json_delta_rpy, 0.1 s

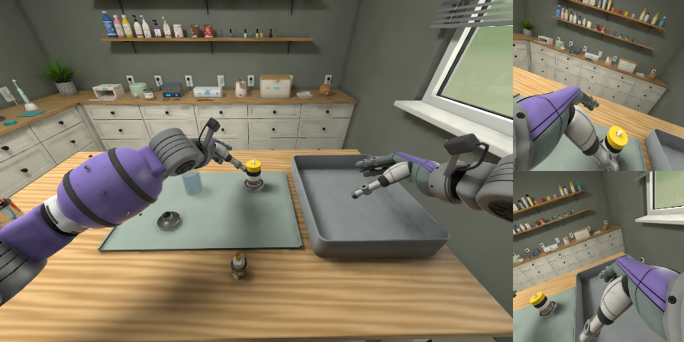R 520 -228 174, 36 68 -64, 88 -47 0, 96, tips 15 -12 123, 21 106 124, 4 106 125, -12 107 122. L 653 71 143, 37 -66 -65, -87 -50 0, 96, tips 15 12 123, 23 -105 125, 6 -107 125, -10 -40 66. Base. Head 1 35. Camera 179 1 435, 81 1 -58, 1 -100 0

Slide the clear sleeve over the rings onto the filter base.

{"left": {"position": {"x": -1.9, "y": 13.1, "z": 0.0}, "rotation": {"roll": 0.0, "pitch": 0.0, "yaw": 1.5}, "grip": 0.98, "thumb": {"thumb_x": 0.0, "thumb_y": -9.1, "thumb_z": 0.5}, "index": {"index_x": 0.0, "index_y": 6.8, "index_z": 1.0}, "middle": {"middle_x": 0.1, "middle_y": 6.0, "middle_z": -0.3}}}
